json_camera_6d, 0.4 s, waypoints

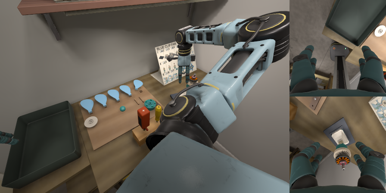R 230 -123 670, 20 73 66, 25 -69 68, 86, tips 19 -51 131, 19 51 131, -19 51 131, -19 -51 131. L -427 164 292, 0 71 71, 47 -62 63, 112, tips 19 66 131, 19 -66 131, -19 -66 131, -19 66 131. Base. Head -62 45. Camera 1403, 0 -71 -71
{"right": {"position": [0.230, -0.123, 0.670], "rotation": [-0.947, -0.028, 0.321, 0.251, -0.687, 0.682], "gripper": 0.086, "thumb": [0.019, -0.051, 0.131], "index": [0.019, 0.051, 0.131], "middle": [-0.019, 0.051, 0.131], "ring": [-0.019, -0.051, 0.131]}, "left": {"position": [-0.427, 0.164, 0.292], "rotation": [-0.883, -0.332, 0.333, 0.470, -0.623, 0.625], "gripper": 0.112, "thumb": [0.019, 0.066, 0.131], "index": [0.019, -0.066, 0.131], "middle": [-0.019, -0.066, 0.131], "ring": [-0.019, 0.066, 0.131]}, "base": [0.000, 0.000, 0.000], "head": [-1.081, 0.784]}

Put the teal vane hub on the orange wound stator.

{"right": {"position": [0.111, -0.065, 0.696], "rotation": [-0.979, 0.193, -0.069, -0.187, -0.696, 0.693], "gripper": 0.056, "thumb": [0.019, -0.034, 0.130], "index": [0.019, 0.027, 0.130], "middle": [-0.019, 0.027, 0.131], "ring": [-0.019, -0.027, 0.131]}, "left": {"position": [-0.427, 0.164, 0.293], "rotation": [-0.883, -0.332, 0.333, 0.470, -0.623, 0.625], "gripper": 0.112, "thumb": [0.019, 0.066, 0.131], "index": [0.019, -0.066, 0.131], "middle": [-0.019, -0.066, 0.131], "ring": [-0.019, 0.066, 0.131]}, "base": [0.000, 0.000, 0.000], "head": [-1.081, 0.784]}
